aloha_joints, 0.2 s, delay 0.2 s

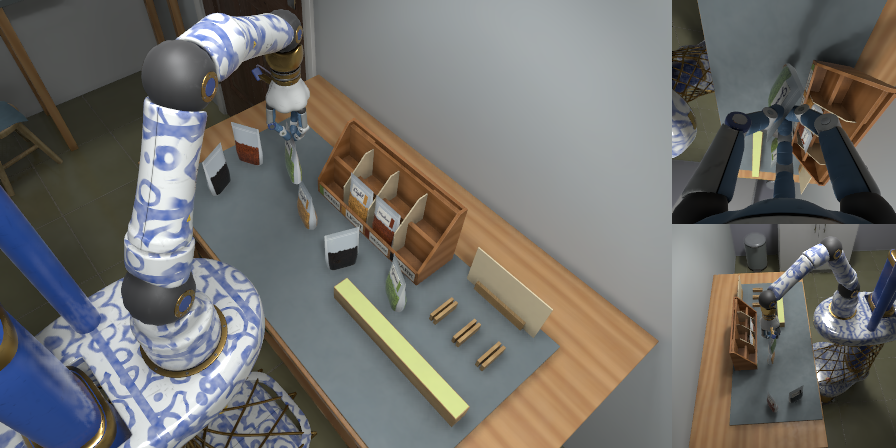R joints -19 24 8 92 -3 64 52, 492 201 297, 0 0 -100, 91 -41 0, 0, tips 0 -8 147, 6 5 146, -6 5 146. Torso joints 565. Base. Camera -12 -502 1078, 41 45 -79, 74 -67 0
[-0.331, 0.417, 0.135, 1.612, -0.057, 1.117, 0.902, 0.00, 0.000, -0.008, 0.147, 0.006, 0.005, 0.146, -0.006, 0.005, 0.146, 0.565, 0.000, 0.000, 0.000]

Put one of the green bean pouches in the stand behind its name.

[-0.333, 0.412, 0.135, 1.618, -0.057, 1.115, 0.905, 0.00, 0.000, 0.004, 0.140, -0.008, -0.005, 0.138, 0.007, -0.003, 0.137, 0.565, 0.044, -0.016, -0.001]
